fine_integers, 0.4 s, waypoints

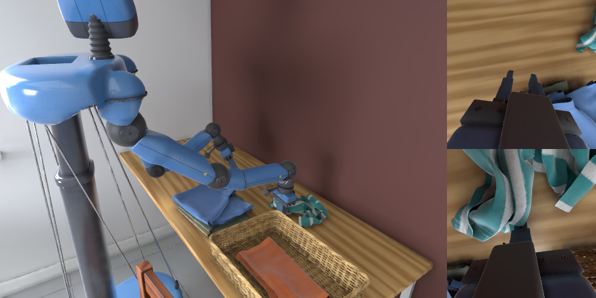R 674 -129 13, -1 4 -100, 19 -98 -4, 2. L 561 182 120, 45 -5 -89, -12 -99 -1, 35. Base. Camera 89 -1115 805, 28 87 -39, 95 -31 0
67414,-12896,1348,-30881,-2995,113,179,56102,18247,11966,30254,-1838,7323,3505,0,0,0

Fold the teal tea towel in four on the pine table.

67588,-12772,3626,-30875,-3066,79,0,56050,18550,11919,30133,-2409,7290,3505,14,10,2
